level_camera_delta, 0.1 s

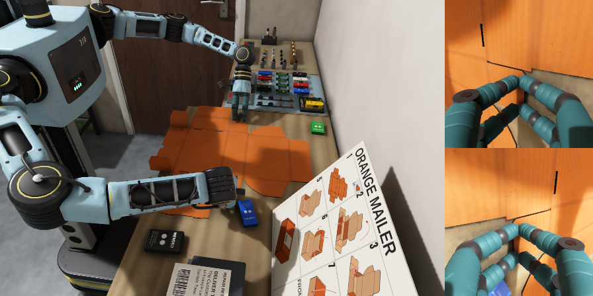R 10 617 516, 9 80 59, 12 -60 79, 0, tips 18 -7 131, 19 6 130, -19 6 130, -19 -6 130. L 61 616 873, -9 80 -59, 12 60 79, 0, tips 18 7 131, 19 -7 130, -19 -6 130, -19 6 130. Base. Camera 634, 0 66 75, 100 0 0

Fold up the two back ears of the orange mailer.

R501492504501500500500t500509497i500494497m500494497r500507497 L499492495499500500501t500491497i500506497m500506497r500493497 B500500500
